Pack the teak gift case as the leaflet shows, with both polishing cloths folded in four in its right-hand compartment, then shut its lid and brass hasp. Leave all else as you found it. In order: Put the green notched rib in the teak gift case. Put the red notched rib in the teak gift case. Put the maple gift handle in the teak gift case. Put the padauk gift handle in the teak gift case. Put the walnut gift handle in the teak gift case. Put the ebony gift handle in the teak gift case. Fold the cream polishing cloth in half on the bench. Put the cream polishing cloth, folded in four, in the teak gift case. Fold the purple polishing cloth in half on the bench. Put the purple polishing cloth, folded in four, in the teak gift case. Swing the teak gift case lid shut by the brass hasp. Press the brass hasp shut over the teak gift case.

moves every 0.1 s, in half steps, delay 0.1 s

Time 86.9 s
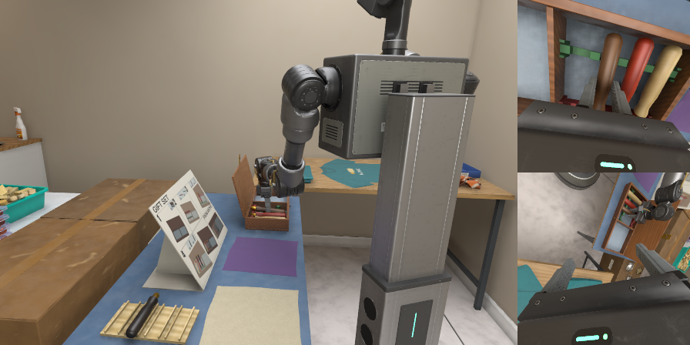C516 R596551666462589475426455450110e641482615 L511650610512599499491500400027e525591536

hold
L498506499500500503510
L498506499500500503507
hold
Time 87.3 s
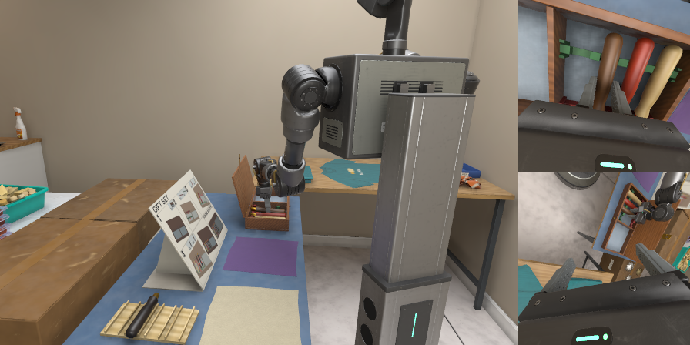C516 R596551666462589475426454450110e641483615 L511650610512599499491500400029e525591537

hold
L500496500
L500482500
L500464497
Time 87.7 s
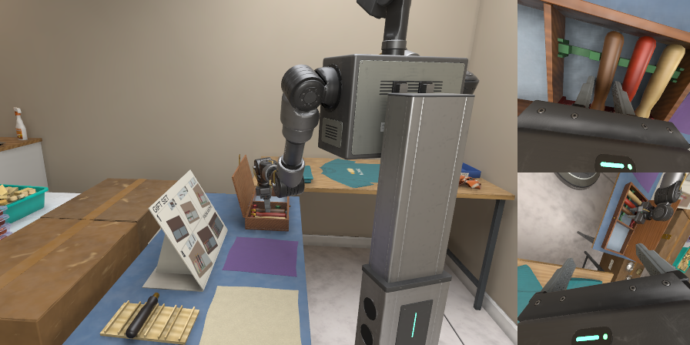C516 R595551666462589475426455450110e641483615 L511651610512599499491500400034e525592536

L497446488502502501500
L492440470499506504503
L486454438500512510500
L480474411501518513500
